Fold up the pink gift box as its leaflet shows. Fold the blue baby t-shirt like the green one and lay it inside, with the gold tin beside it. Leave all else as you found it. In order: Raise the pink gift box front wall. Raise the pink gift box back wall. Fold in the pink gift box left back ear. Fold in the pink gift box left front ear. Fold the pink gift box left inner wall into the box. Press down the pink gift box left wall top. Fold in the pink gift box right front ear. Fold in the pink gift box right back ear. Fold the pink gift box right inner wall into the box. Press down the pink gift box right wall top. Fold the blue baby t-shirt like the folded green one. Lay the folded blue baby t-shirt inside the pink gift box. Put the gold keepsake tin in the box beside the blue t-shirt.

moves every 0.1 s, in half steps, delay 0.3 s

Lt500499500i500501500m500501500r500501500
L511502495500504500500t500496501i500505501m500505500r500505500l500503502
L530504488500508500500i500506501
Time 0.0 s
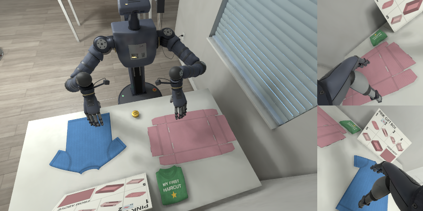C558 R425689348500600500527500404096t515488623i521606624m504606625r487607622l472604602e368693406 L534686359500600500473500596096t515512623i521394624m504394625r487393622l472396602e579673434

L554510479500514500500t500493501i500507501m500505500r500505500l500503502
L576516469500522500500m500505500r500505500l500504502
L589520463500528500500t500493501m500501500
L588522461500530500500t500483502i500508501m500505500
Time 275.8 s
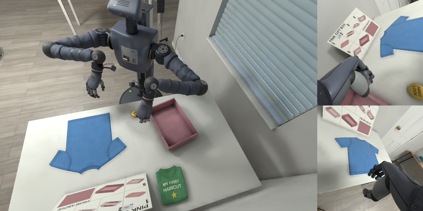C558 R418688387501600500460500408042t515518624i521575625m504576625r488575621l472577609e350647434 L486688344500600500536500593000t521456580i518454624m506457575r490460566l478462560e570665385

B499500415
B499500418
B500500420
B500500422
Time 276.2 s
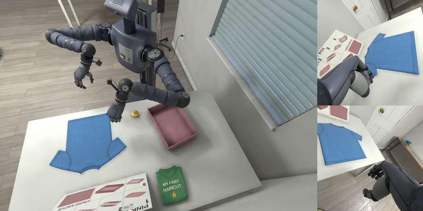C558 R392688406501600500435500424042t515518624i521575625m504576625r488575621l472577609e341647466 L445688345500600500561500579000t521456580i518454624m506457575r490460566l478462560e541665362

B500500425
B500500429
B500500432
R502500499 L502500499 B500500436
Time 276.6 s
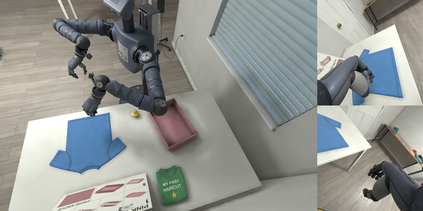C558 R378688424501600499421500439042t515518624i521575625m504576625r488575621l472577609e341647497 L417688354500600500576500565000t521456580i518454624m506457575r490460566l478462560e510665349

B500500440
B500500445
B500500450
B500500455
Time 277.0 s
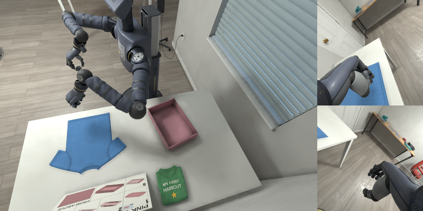C558 R367688447500600499409500458042t515518624i521575625m504576625r488575621l472577609e346647524 L388688369500600500589500546000t521456580i518454624m506457575r490460566l478462560e481665344

L502500499 B500500460
B500500465
R501500497 B500500471
B500500476
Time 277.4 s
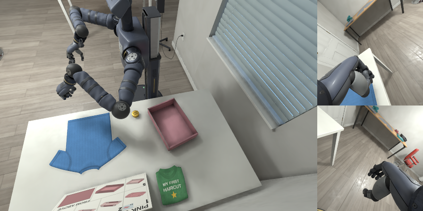C558 R362688462500600499404500472042t515518624i521575625m504576625r488575621l472577609e354647542 L373688382500600500595500532000t521456580i518454624m506457575r490460566l478462560e460665344

B500500482
R500500500500498500500 L501500497 B500500488
B500500494
B502500498
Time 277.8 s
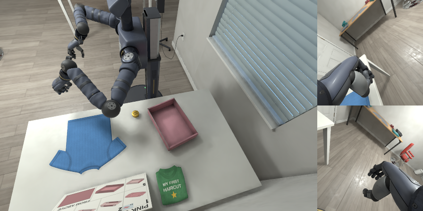C558 R361688471500600499402500480042t515518624i521575625m504576625r488575621l472577609e359647552 L364688390500600500597500524000t521456580i518454624m506457575r490460566l478462560e447665345

B510500500
L500500500 B520500501
R495502498 B530500501
B539500501
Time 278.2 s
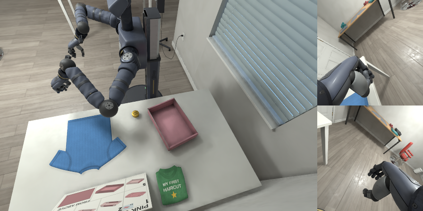C558 R360688473500600499402500481042t515518624i521575625m504576625r488575621l472577609e361647555 L363688392500600500597500523000t521456580i518454624m506457575r490460566l478462560e444665346

B547500501
B554500500
B560500500
B565500500
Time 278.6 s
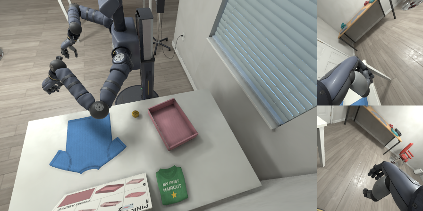C558 R347688469500600499402500481042t515518624i521575625m504576625r488575621l472577609e349647552 L349688389500600500597500523000t521456580i518454624m506457575r490460566l478462560e433665343

B568500500
B569500499
B569500499
B568500499
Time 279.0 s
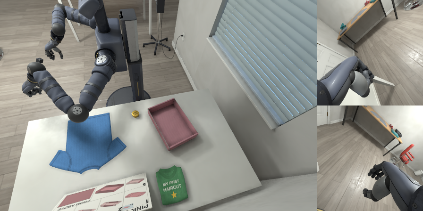C558 R321688464500600499402500481042t515518624i521575625m504576625r488575621l472577609e325647547 L323688383500600500597500523000t521456580i518454624m506457575r490460566l478462560e408665338

B565500499
B560500500
B554500500
B548500500
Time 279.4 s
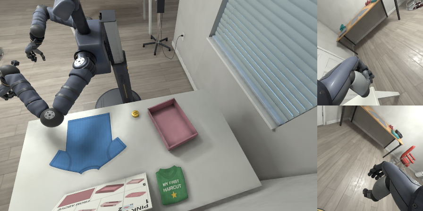C558 R292688457500600499402500481042t515518624i521575625m504576625r488575621l472577609e296647540 L294688377500600500597500523000t521456580i518454624m506457575r490460566l478462560e379665331

B540500499
B530500500
B520500500
B510500500
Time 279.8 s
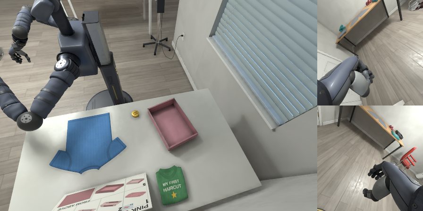C558 R270688452500600499402500481042t515518624i521575625m504576625r488575621l472577609e273647535 L272688372500600500597500522000t521456580i518454624m506457575r490460566l478462560e355665326

B503500501
B500500506
B500500513
B500500521
